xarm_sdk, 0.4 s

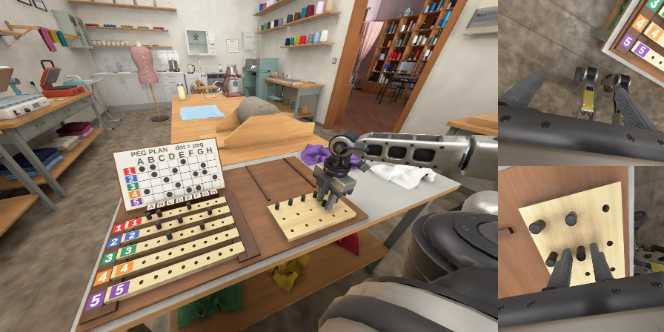R 283 -480 44, 0 0 -100, -97 26 0, 28. L 333 228 183, 0 0 -100, 0 -100 0, 110. Base. Head -36 33. Camera 112 -52 437, 68 -49 -55, -59 -81 0
right.set_servo_cartesian([282.7, -480.2, 44.0, 179.9, 0.1, -105.1])
right.set_gripper_position(218)
left.set_servo_cartesian([333.0, 228.3, 182.9, 180.0, 0.0, 0.0])
left.set_gripper_position(850)
base.move(0.0, 0.0, 0.0)
head.move(-36.0, 33.1)

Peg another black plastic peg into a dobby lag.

right.set_servo_cartesian([282.6, -480.1, 45.9, 180.2, 0.0, -105.1])
right.set_gripper_position(2)
